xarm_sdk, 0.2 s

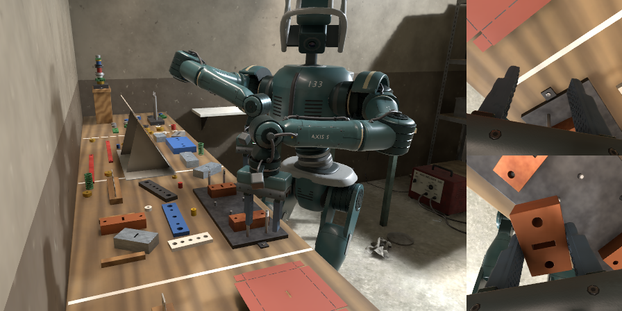R 359 2 976, 1 1 -100, 39 -92 -1, 44. L 565 153 964, -1 0 -100, 16 -99 0, 54. Base. Camera 1179 522 1344, -77 -57 -30, -59 80 1
right.set_servo_cartesian([359.2, 1.6, 975.9, -179.5, -0.8, 22.8])
right.set_gripper_position(338)
left.set_servo_cartesian([564.9, 153.1, 963.8, 179.9, 0.4, 9.2])
left.set_gripper_position(416)
base.move(0.0, 0.0, 0.0)

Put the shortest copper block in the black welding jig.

right.set_servo_cartesian([358.8, 2.1, 978.4, -179.6, -0.8, 22.8])
right.set_gripper_position(262)
left.set_servo_cartesian([564.5, 153.1, 964.2, 179.9, 0.3, 9.2])
base.move(5.4, 16.5, -4.1)
